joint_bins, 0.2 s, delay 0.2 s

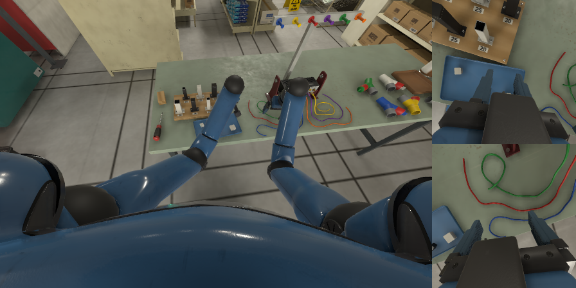R joints 7 28 102 2 -111 -5, 623 -270 119, 34 0 -94, 0 -100 0, 94. L joints -28 37 85 -18 -104 39, 642 -9 123, 40 13 -91, 32 -95 0, 44. Torso joints 589. Camera 95 4 697, 48 3 -88, 6 -100 0

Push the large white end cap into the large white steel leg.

128 128 128 128 128 128 255 117 119 121 124 138 147 119 128
